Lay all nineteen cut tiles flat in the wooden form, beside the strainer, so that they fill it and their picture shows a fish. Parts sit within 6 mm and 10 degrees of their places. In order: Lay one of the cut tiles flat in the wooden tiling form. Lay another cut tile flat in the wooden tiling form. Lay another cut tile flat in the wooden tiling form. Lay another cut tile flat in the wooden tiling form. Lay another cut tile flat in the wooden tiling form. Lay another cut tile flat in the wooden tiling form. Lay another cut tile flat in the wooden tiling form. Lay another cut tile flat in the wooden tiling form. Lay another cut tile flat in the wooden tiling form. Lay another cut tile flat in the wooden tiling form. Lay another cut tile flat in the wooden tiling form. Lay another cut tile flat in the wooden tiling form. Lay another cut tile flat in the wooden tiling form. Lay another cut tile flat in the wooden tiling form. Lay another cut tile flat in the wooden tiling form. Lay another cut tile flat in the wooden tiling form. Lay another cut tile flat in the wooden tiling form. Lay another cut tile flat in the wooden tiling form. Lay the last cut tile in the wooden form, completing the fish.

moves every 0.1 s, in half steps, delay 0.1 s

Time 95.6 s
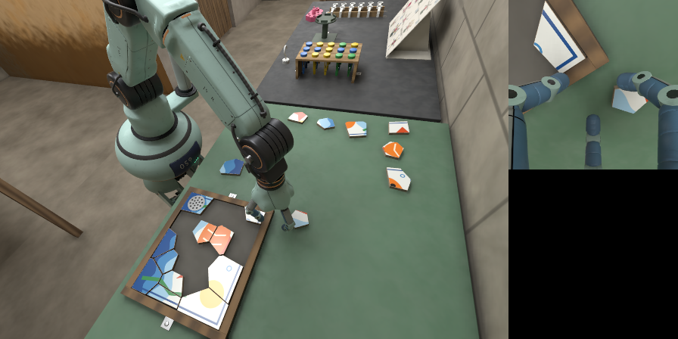C549 R497642325499600500600501509058t500463647i532518646m468518647e447524373

R560512506500486498500
R531508504
R511504502500498498500
hold
R500500498
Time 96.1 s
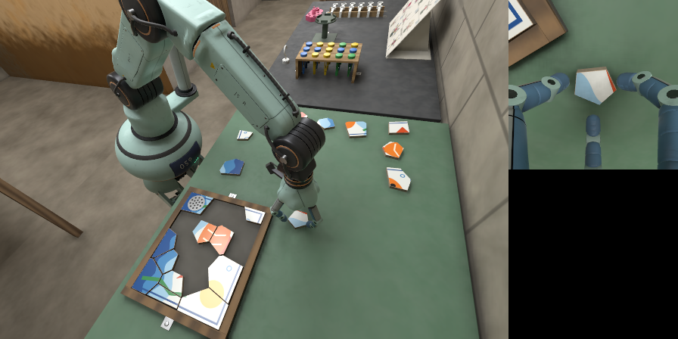C549 R508644326500600500598500517059t500463647i532518646m468519646e454532372

hold
R500502500
R498508500
R498514500502498500500
R500520498
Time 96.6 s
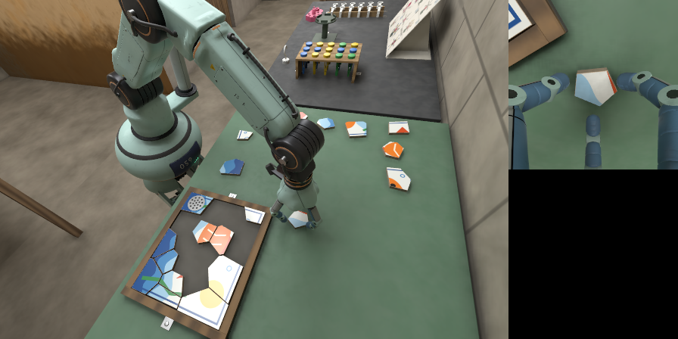C549 R508646326500600500598500518059t500463647i532518646m468519646e454532372

R500524498
R500520500
R500512500t500506500i496498501m504498501
R500506500
Ri496498500m504498500
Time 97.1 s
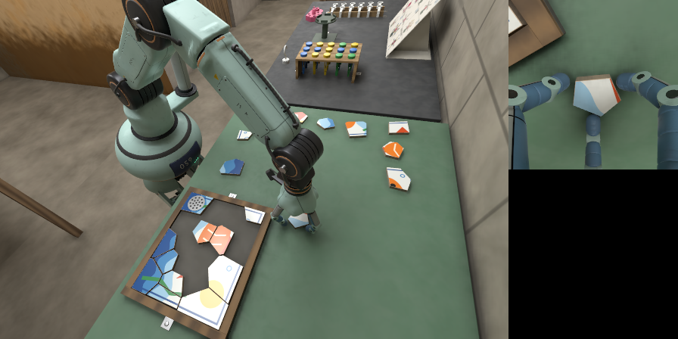C549 R508650326500600500598500518056t500464647i531518647m469518647e456534370

Rt500506500i495497500m505497500
Rt500506500i495497500m505497500
Ri495498500m505497500
Rt500502499i497498499m503498499
Rt500505498i492496497m507496497
Rt500508496i488493495m511494495
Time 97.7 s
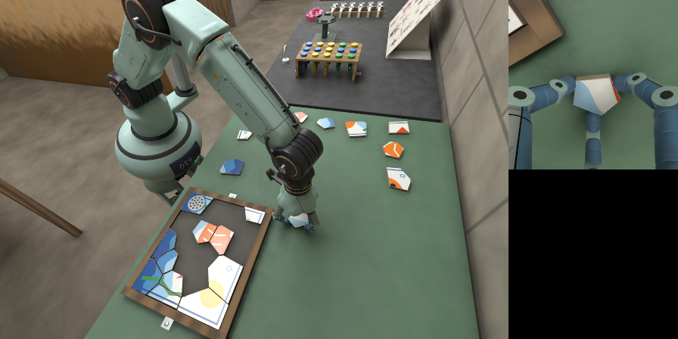C549 R508650326500600500598500518047t500470647i529516647m473516647e456534370

Rt500510496i487493495m512494495
R500502502t500509497m511495496
R500490500
R498476498500504500500
R482466493498514500500
R463464487498528502500
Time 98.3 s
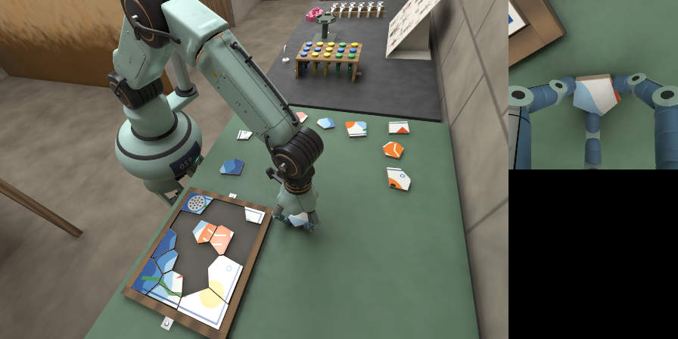C549 R508648325500600500599500517044t500471646i528516646m474514646e455533371

R436468479499550504500
R414474469497568507500
R401482466495578507500
R394488463495584507500
R392496463493586506500
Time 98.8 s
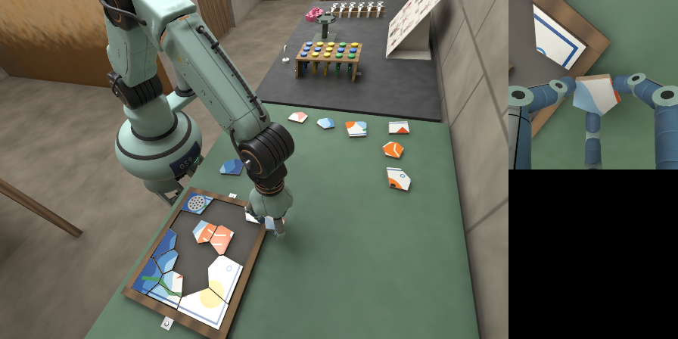C549 R489640319496600498594503467044t500471646i528516646m474514646e445524371

R394500463491584506500
R394500463491584506500
R392502463491586506500
R392504463489584506500
R395506465487582505500i488493496m511496496
